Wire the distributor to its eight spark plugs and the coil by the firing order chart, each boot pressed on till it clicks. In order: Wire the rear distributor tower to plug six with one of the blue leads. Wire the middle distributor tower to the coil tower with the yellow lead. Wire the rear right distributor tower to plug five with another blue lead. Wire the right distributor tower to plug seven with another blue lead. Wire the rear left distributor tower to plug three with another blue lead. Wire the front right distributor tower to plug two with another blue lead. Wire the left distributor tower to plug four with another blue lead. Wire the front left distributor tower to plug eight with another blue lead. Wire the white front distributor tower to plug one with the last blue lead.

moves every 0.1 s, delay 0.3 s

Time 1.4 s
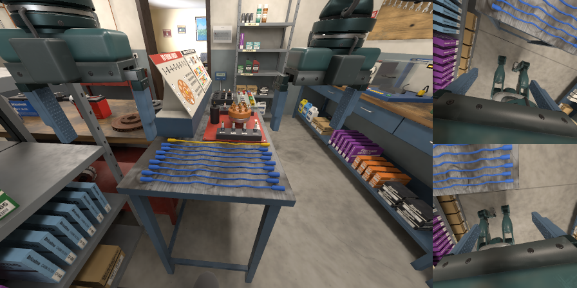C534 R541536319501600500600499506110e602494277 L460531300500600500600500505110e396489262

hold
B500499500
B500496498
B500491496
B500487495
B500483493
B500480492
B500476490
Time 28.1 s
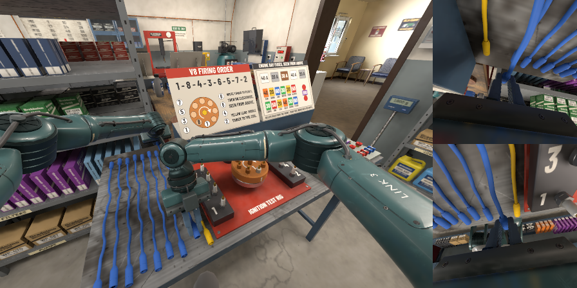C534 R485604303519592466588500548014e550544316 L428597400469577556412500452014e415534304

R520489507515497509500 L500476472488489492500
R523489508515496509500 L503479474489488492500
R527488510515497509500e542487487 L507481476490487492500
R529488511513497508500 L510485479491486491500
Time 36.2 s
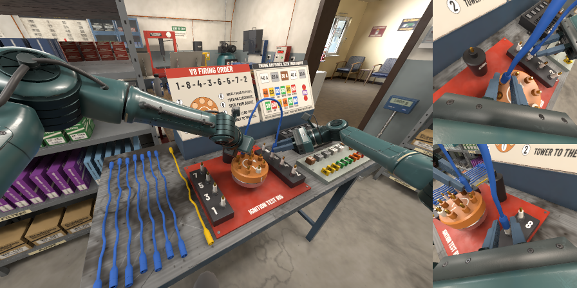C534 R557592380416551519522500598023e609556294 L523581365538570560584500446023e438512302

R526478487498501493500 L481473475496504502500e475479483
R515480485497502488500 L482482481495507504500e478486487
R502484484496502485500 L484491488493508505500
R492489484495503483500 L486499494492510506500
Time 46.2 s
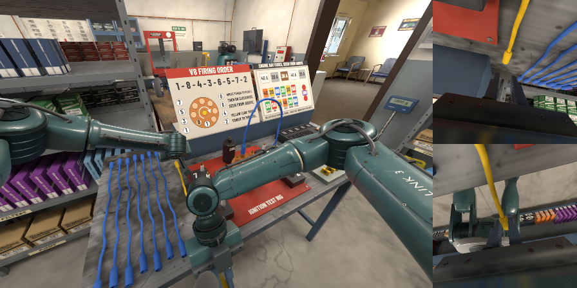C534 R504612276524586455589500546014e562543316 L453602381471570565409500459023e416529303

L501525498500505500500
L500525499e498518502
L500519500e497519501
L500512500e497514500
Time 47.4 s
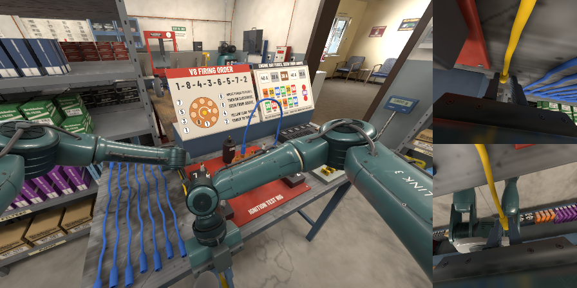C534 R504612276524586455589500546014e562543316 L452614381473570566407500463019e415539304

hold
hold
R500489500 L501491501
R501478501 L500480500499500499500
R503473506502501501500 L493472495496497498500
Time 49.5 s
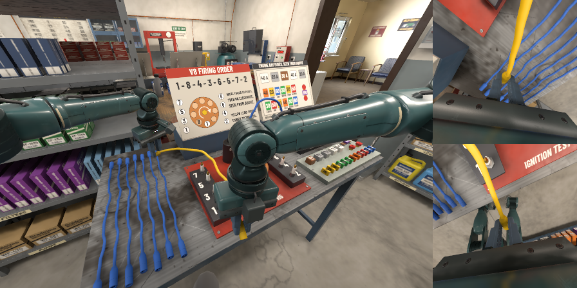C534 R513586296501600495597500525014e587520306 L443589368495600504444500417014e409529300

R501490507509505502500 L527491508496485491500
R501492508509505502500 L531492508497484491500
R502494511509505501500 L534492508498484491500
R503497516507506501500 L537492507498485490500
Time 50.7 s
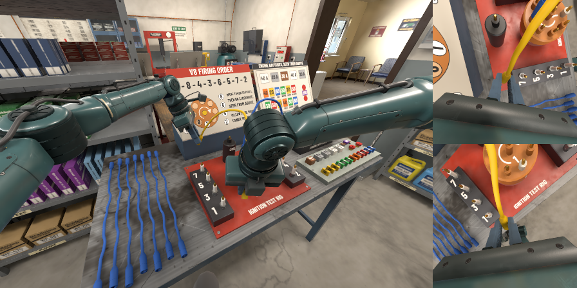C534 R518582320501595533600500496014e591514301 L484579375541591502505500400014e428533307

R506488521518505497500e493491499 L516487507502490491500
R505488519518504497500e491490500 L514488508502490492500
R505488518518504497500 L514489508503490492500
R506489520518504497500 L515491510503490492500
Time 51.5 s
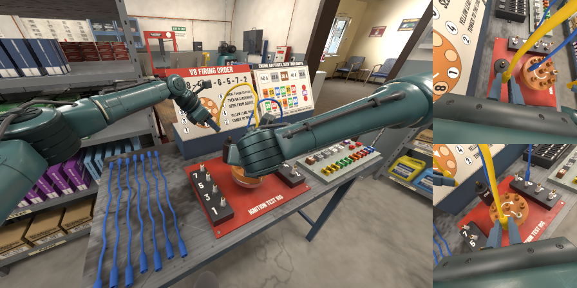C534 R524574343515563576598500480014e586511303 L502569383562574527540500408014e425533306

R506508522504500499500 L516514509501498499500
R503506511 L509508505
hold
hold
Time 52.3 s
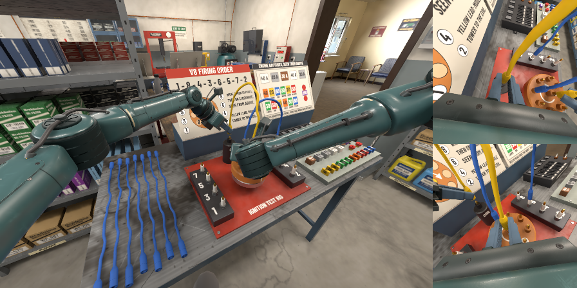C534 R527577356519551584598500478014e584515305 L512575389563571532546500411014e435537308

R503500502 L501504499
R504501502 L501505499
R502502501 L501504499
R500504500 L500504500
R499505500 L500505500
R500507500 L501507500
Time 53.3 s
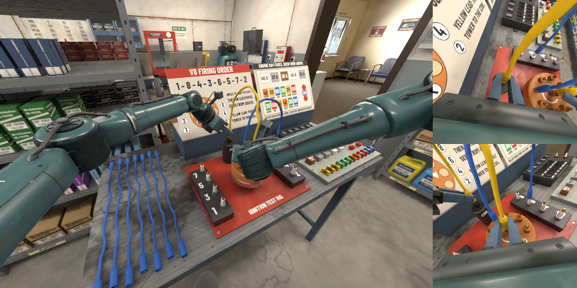C534 R528580357519551584598500478014e585517306 L513579388563571532546500411014e435540309

R500514501 L500515500498501502500
R500507501e499498499 L500509500
R500501501 L500502500
R500499500 L500500500
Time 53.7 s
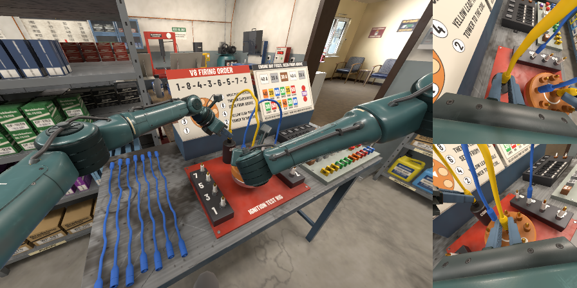C534 R528582357519549585597500478014e584519307 L513581389564569534546501411014e434542309

R500498500
L499499500
hold
hold
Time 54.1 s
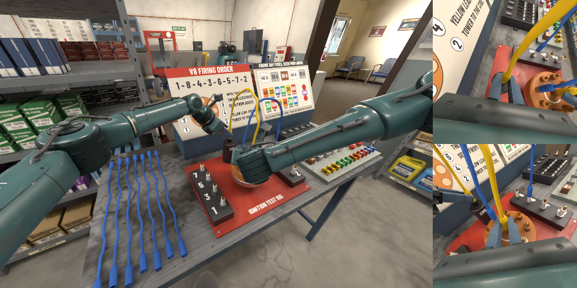C534 R528581357519551584598500478014e584517306 L513580388563571532545500411014e435541309

R500498500500500500510 L499499500500500500510
R500498500500500500509 L499499500500500500509
hold
hold
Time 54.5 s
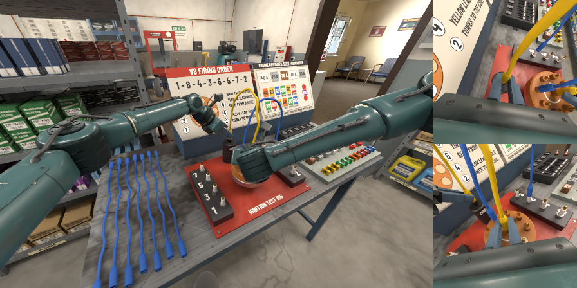C534 R528581357519552584598500478018e584517306 L513580388563571532545500411014e435541309

R499498494 L496496498
R496491484 L489487494e483489497
R493483473 L480477489e473482495
R491478463 L472469486e466480492
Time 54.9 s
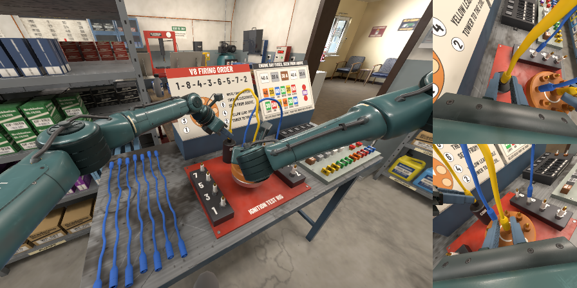C534 R528581357519552583598500478023e584517306 L512580388563571532545500411023e435541309

R490480461498499500500 L470469484499501501500e467483490
R490485463493498501500 L470475484499503503500e473484490
R492493470488496502500 L475487486498506505500
R494501479485495503500 L481497489497508506500
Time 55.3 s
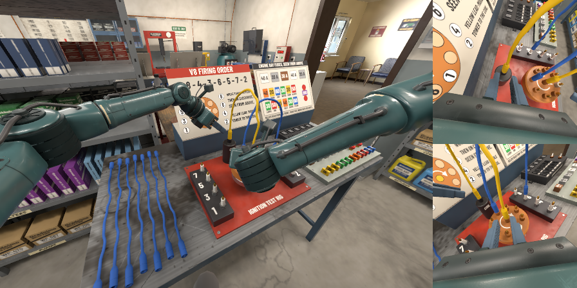C534 R525573343518552583598500478023e583512304 L503569383563571532546500411023e424534306

R495507486483495503500 L485504491496509507500
R495510489482494503500 L487509492496509508500
R495511491483494503500 L488511493497509508500
R495510492483494502500e510505498 L488513494498509509500
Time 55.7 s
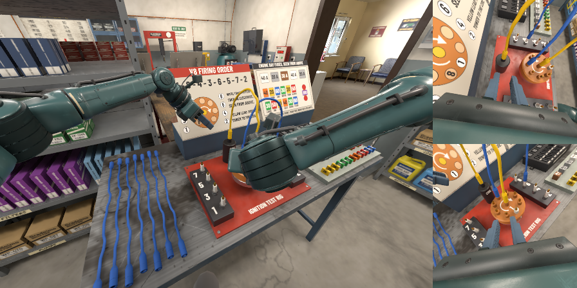C534 R522571331511570571599500485023e587509301 L491564377559578522535500406023e416529303

R493510492483493502500e507505499 L487514494498510510500
R492510491483493502500 L486514494498511510500
R491509490484493501500 L485514494498512511500
R489506490485493500500 L482514495499512512500
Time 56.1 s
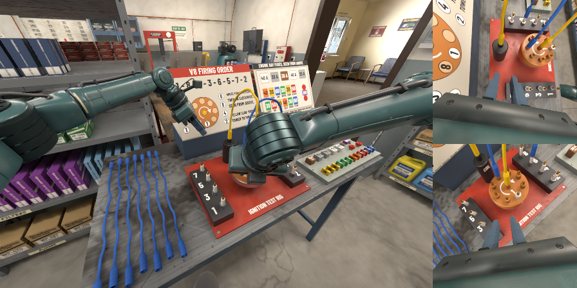C534 R519576327502586551600500495023e592512300 L486570374550586511521500402023e418530304

R487505488486493500500 L480514495499513513500
R485504487488494499500 L479513496499513513500
R485502487490494499500 L479511498500513513500
R484500487492494499500 L477509499502513513500e504495500
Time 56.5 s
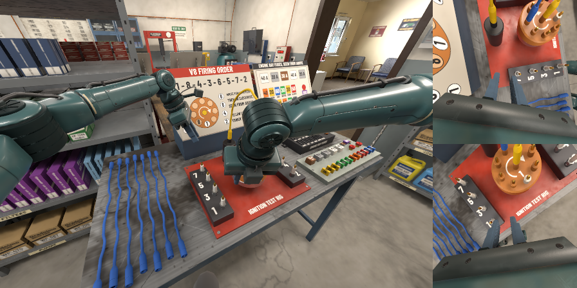C534 R514579322498596529600500506023e591515302 L478576371535594501502500400023e422530305

R483500488493495500500 L477507500502513512500e503493499
R483500487493496500500 L476506501502513512500
R483500488493496499500 L477504503503514512500
R483501488494495499500 L477502504504514512500
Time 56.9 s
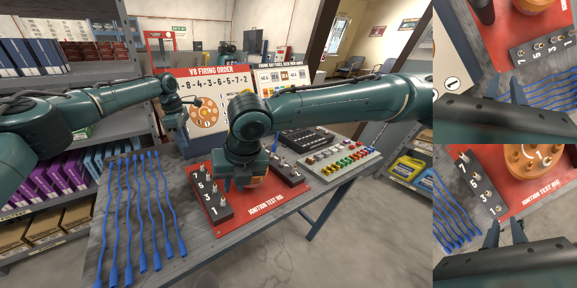C534 R508580317498599517599500513023e586516305 L469580370518598497484500401023e424529305

R483503488493496499500e481500506 L476501505504514511500
R484505489491496498500 L476500506505514511500
R485506491490497498500 L477498508505513510500
R485508491490497498500 L477497510506514510500
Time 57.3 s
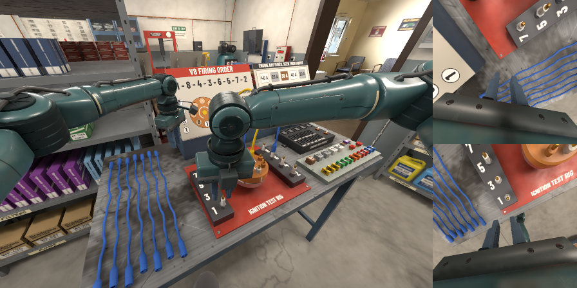C534 R500580310499600504598500521023e576516309 L457582372498600501460500408023e423527305

R485509491489497498500 L478497512506514510500
R484510491489497497500 L478498513507514509500
R483510492489497497500 L480500515508514509500
R482510492489498497500 L480501517508514509500e493496497
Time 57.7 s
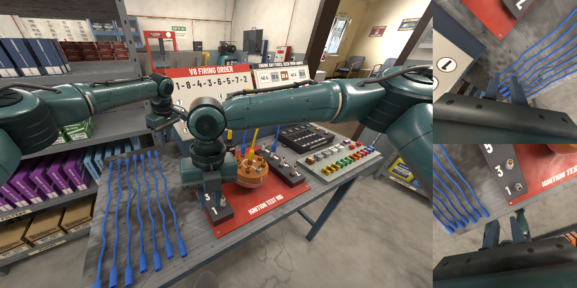C534 R493584306503599488597500525023e567521312 L447581376484598511442500419023e420525304

R482510492490498497500 L481502519508514508500
R481510492490498498500 L482504521509513508500
R479509492491498498500 L483508522510513508500
R478509493492498498500 L484510525511513507500
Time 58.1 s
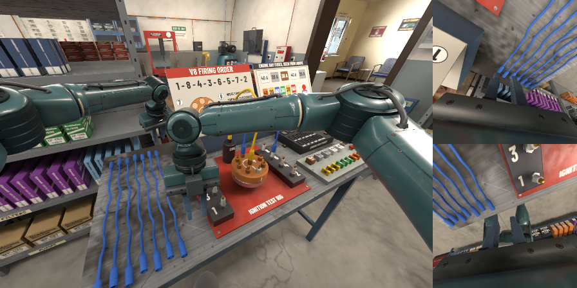C534 R486588303508596474596500529023e559525314 L439581383476594526427500431023e417524303

R477509492492499497500 L485512526511512506500
R476509492493499497500 L485516527512512507500
R476512492494499498500e470511495 L486521527512512506500
R477517492494499499500 L488527526511512505500
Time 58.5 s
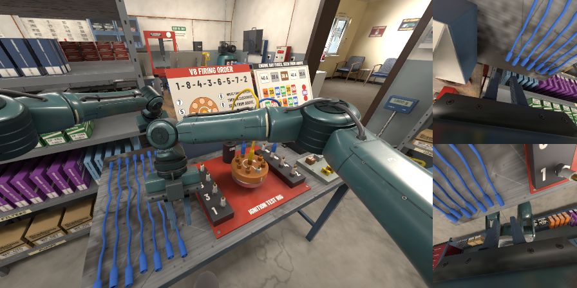C534 R477592299513591461595500531023e547532315 L432585393473585545415500447023e414527302

R481522494496499499500 L490530521509509504500e501519502
R488525497498500499500 L494531513506505502500
R495520498499500500500 L498523506504503500500
R498509499 L500510502502501500500
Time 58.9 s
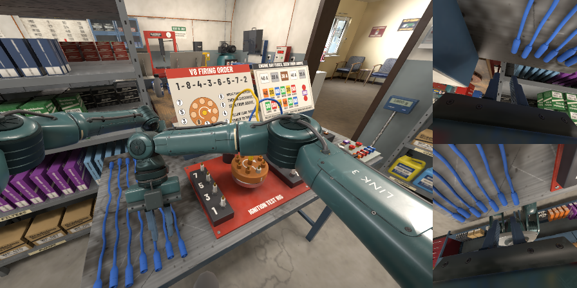C534 R466599295517586452594500533023e531540312 L425597406475573564406499465023e413536303

hold
hold
hold
B498502501
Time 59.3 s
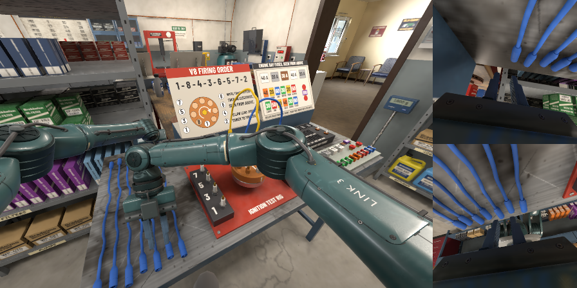C534 R464605294517586451594500533023e529544311 L425603407477570567406500467023e413540303

B495508506
B490515513
B485522519
B481528524
B480530525
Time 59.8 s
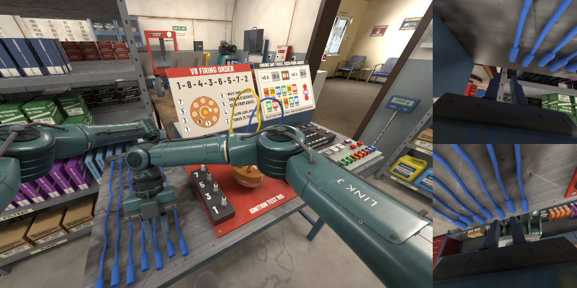C534 R464605294517586451594500533023e528544311 L425603407476571567406500467023e412540303

R500500500 B480529525
B482525522
B486520517
B491514512
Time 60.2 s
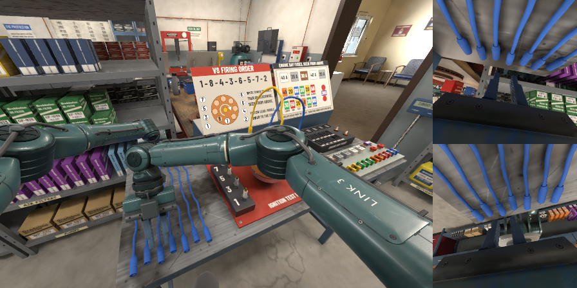C534 R464605294517586451594500533023e529544311 L425603407476570567406500467023e413540303

hold
hold
hold
hold
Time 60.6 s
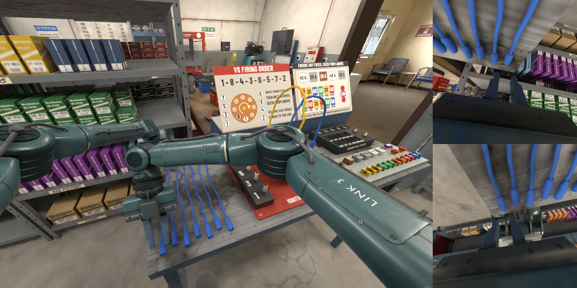C534 R464605294517586452594500533023e529544311 L425603407477570567406500467023e413540304

hold
hold
hold
R499512504500499500500 L501513501500501500500
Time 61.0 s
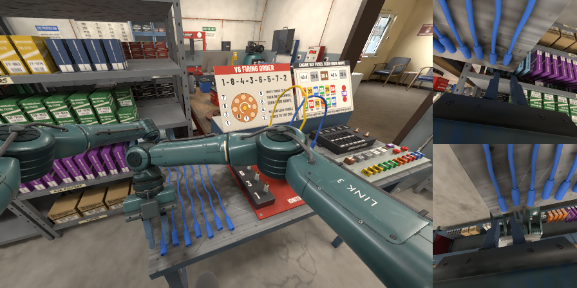C534 R464605294517586451594500533023e529544311 L425603407477571567406500467023e413540303

R499523507 L502525502
R499523505500499500500 L501526502499501500500
R499518502 L500519501
R500512500 L500512500
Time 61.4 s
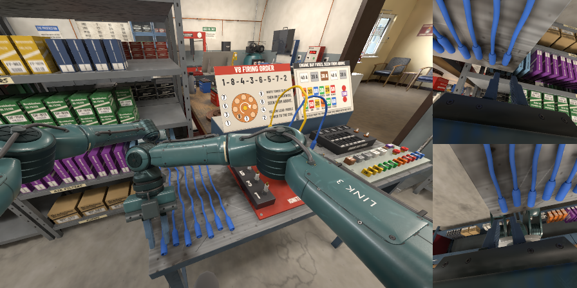C534 R464608296517586451594500534023e528547311 L425606408477571567405500468023e414544304

R500508500 L501507500
R500504501 L500503500
hold
hold
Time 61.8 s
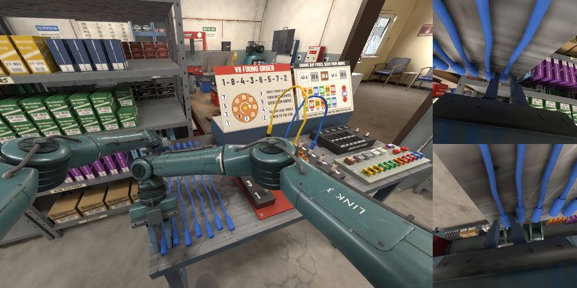C534 R464615296518586452594500535023e527551310 L425614408478571567405500468023e416548305

R500502500500500500477 L500502500500500500477
hold
hold
hold
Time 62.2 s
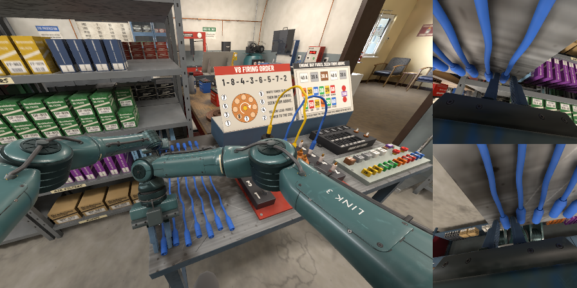C534 R464615296518586452594500535023e526551310 L425614408478571567405500468023e416548305

hold
hold
R498491499 L500492500
R500480500 L500481499499499500500
R511470505503500501500e516476508 L500474496497495499500
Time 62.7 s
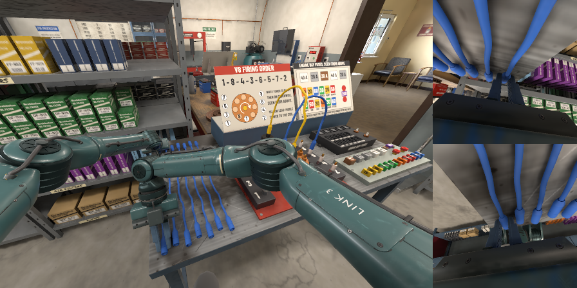C534 R464615297519586452594499535014e526551310 L425614408477571567405500468014e416548305

R522467508506499502500 L502477491495491498500
R530471511508498503500 L504485487493488497500e507485502
R534477512509498503500 L505492484491485496500
R536480513509498504500 L505496483491484495500
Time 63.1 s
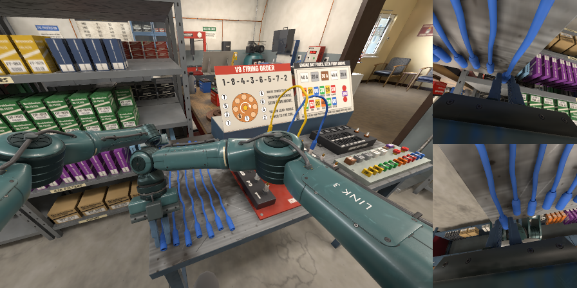C534 R467605298517588455594500535014e534541313 L425606407475573564407500463014e415542304

R536483513509497504500 L506498483492485495500
R536485512509497503500 L507500483492485494500
R535486512510497503500e540483496 L508500483492485494500
R535487512510497503500e540483493 L509500484492485494500
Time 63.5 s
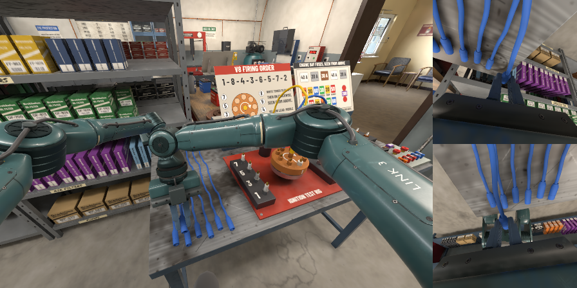C534 R482595304512594468593501538014e553532315 L428603399468582547417500444014e419539305

R535488510509497504500e540487491 L511499484493484493500
R534489509509497504500e541491489 L513499483494484492500
R534489509509497504500e540491486 L514497484494485492500
R533490508508497504500 L516496484495485492500
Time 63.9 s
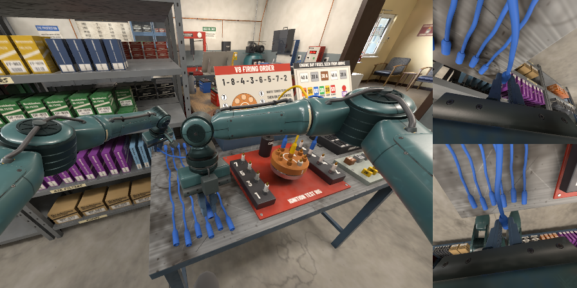C534 R498589309508598483591500542014e571525313 L431602392467590530433500426014e424539307

R532492507508496504500 L519496485495485492500
R531493505508496503500 L521495485495485492500
R531494505508496503500 L523495485496485491500
R530495505507495504500 L525493486497485491500
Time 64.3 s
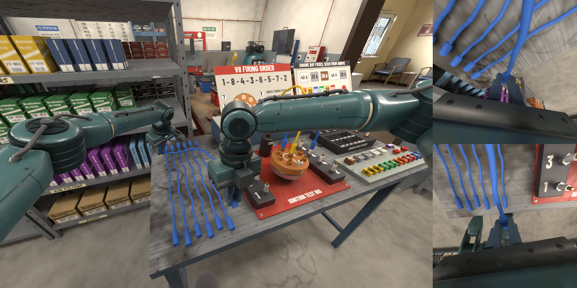C534 R513585313501600496589501547014e589523306 L438601385473595515453500412014e427538307

R529496504506495504500 L527492487497484491500
R528497504506496503500 L530491488498485490500
R528498504506496503500 L531491488498485490500e501492499
R527499505505495503500 L531489488499485490500e499492500
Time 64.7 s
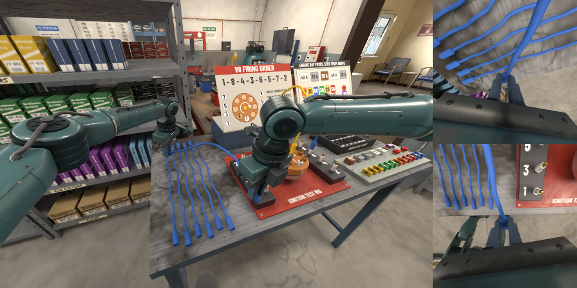C534 R526582316495600507585501553014e606526296 L449598379484599504474500403014e428537308

R527500505504495502500 L533488489500485490500e498495500
R527501506503495502500e521508474 L533488491500484490500e500496499
R526501507503495502500 L534488492500484490500e500494499
R525500509503496502500 L534488492501485490500e498494499
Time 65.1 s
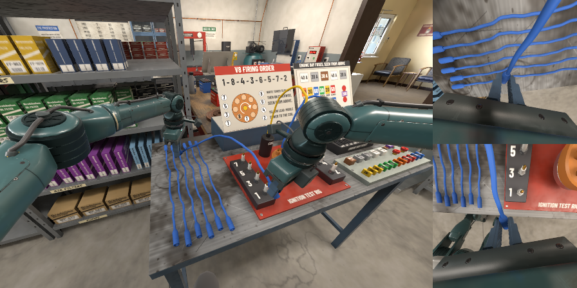C534 R537582317490598514581500558014e615529287 L461595374497600500495500400014e428535307

R525501510503496502500 L533487492502485490500
R524500512503496502500 L532487492503485490500
R524499514504496502500 L533488493503485490500
R523499516505496503500 L532489493503485490500
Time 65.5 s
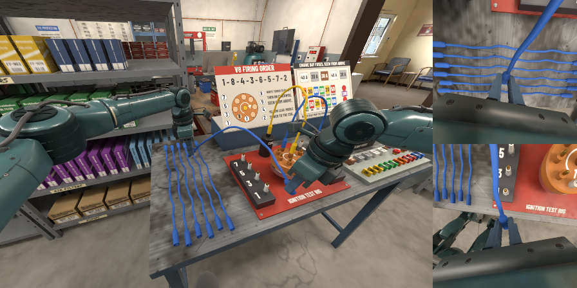C534 R549582321485597517577500564014e624533275 L476589370511599502519500402014e427533307

R523499518505496504500 L532489492504485490500
R522497520506497505500 L531489492505486490500
R521495522507497506500 L530490493506486490500e498491498
R521494525508497508500 L530492492506486491500e499489497
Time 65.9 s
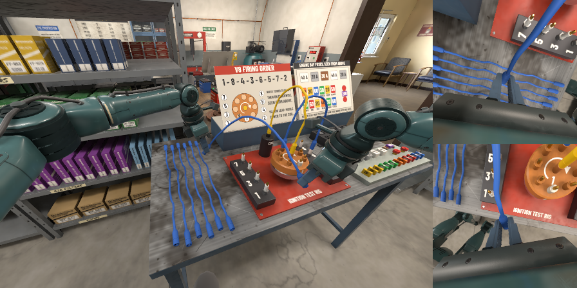C534 R560582327480596521572500569014e628537266 L491584367524596511542500409014e425531306

R520493527510498509500 L530493491506486491500e502490498
R519491530511498511500 L529495491507486491500
R517490533512498512500 L527496490508487491500
R516490534513498513500 L525498491508488492500
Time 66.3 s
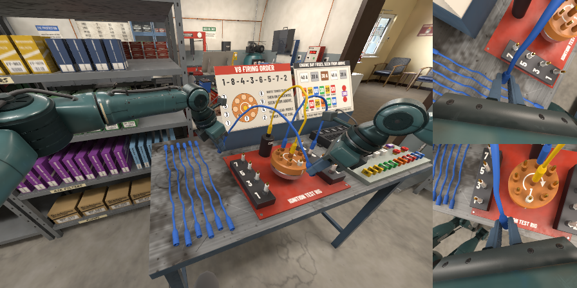C534 R570580338467589530568500573014e631540259 L506579363535590528563500422014e425526305

R513490533513499513500 L523500492507488493500
R508492535512499513500 L522503494507489494500
R503495538512499513500 L522507497507490495500e521497502
R497501539511500511500 L521512502506492495500e523502503
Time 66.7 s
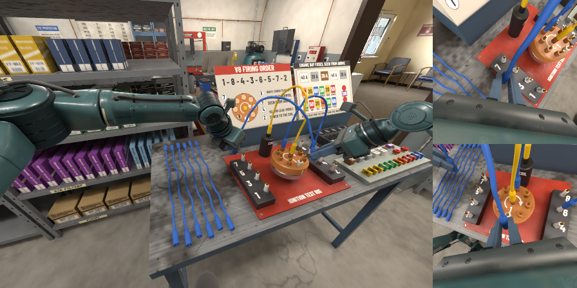C534 R577576353450574544566500575014e631541258 L518578359538580546577500436014e429522305

R490507537509501509500 L519514506505494496500
R486510528505500506500 L513514508503496498500
R486510519e493501518 L508512508
R491506508501500500500 L504506505
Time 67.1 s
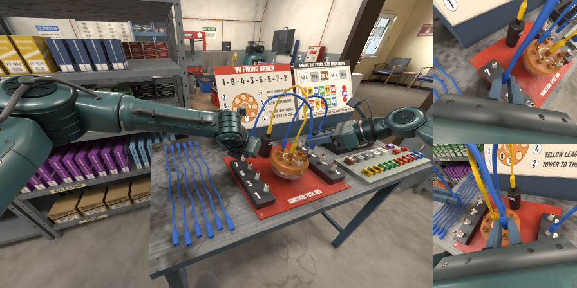C534 R577575370437556554565500576014e628543268 L528582359537572558585500447014e438524306

R496501502
hold
hold
hold
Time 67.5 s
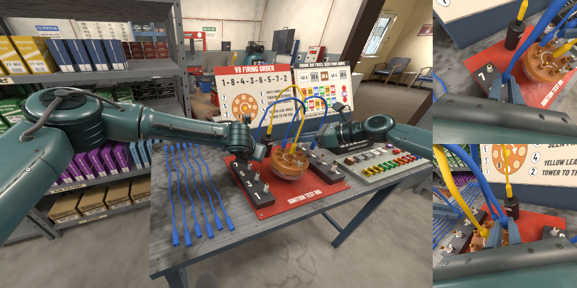C534 R572579377435551556565500576014e626544272 L531586361536571561586500449014e442527307

R498505499 L500503501
R497510499499500500500 L500506501501500500500
R498510500 L500507500
R500508501 L500506499
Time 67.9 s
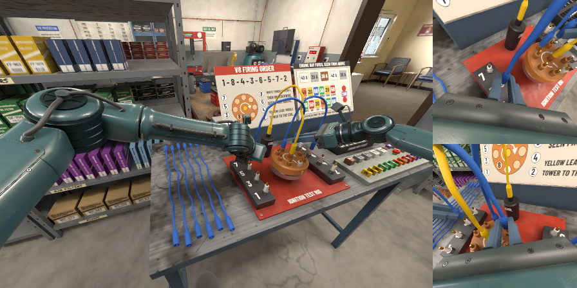C534 R572579377435551556565500576014e626544272 L531586361536571561586500449014e441527307

R501508500 L500508500
R500510500 L500511500
R499514500 L500513500
R499516500 L500515500
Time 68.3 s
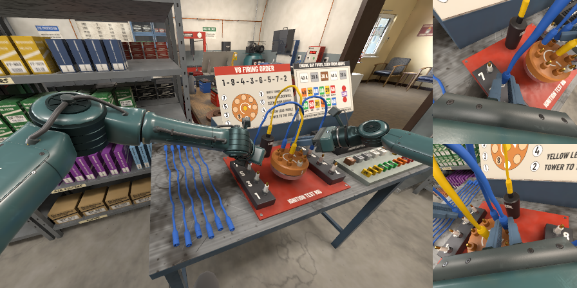C534 R571583377435552556565500576014e626545273 L531589362536570561586500449014e442529308

L500515500
L500513500
R499505500 L500505501497500501500
R499501500 L500500501
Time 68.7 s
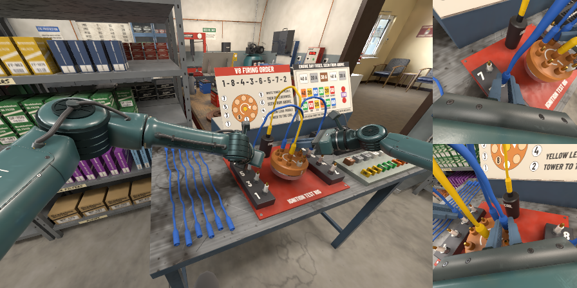C534 R572585377435550557565499576014e626547273 L531592362537569563586501449014e442531309

R499500500 L500499500
R499499500
hold
hold
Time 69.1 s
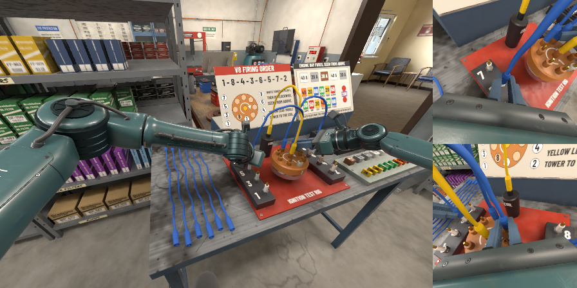C534 R571585376435552555565500576014e626546273 L531591361536570561586500449014e442530308

hold
R499499500500500500510 L500499500500500500510
R499499500500500500509 L500499500500500500509
R500500500
hold
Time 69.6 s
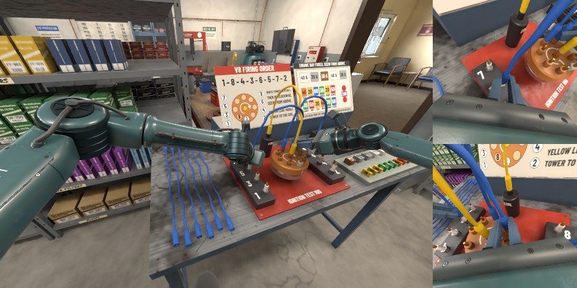C534 R571585376435552555565500576019e626546273 L531591361536571561586500449017e442530308

R502500499 L499500499
R508494493 L496493493e495491498
R517486485 L492484487e489484496
R525479477 L488477481e484481495
